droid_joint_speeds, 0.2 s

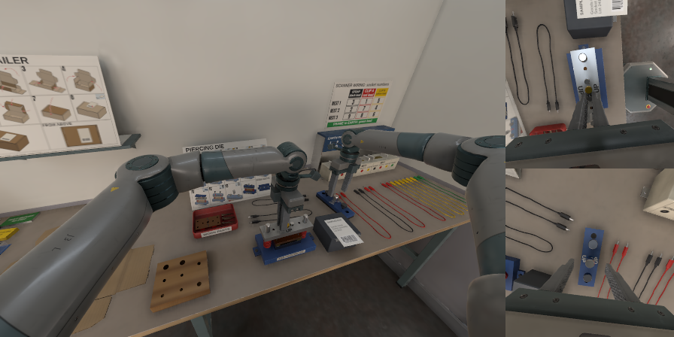R joints 109 56 -122 71 -75 78 0, 659 -555 891, 0 0 -100, 18 -98 0, 76. L joints 94 -12 -89 79 94 -90 4, 516 -219 916, 0 0 -100, -100 -5 0, 11. Torso joints 627. Base. Camera 144 -25 1377, 84 -20 -50, -24 -97 0

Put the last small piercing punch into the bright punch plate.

[0.00, 0.00, 0.00, 0.00, 0.00, 0.00, 0.00, 0.41, 0.00, 0.00, 0.00, 0.00, 0.00, 0.00, 0.00, 1.00, 0.000, 0.000, 0.000, 0.00]
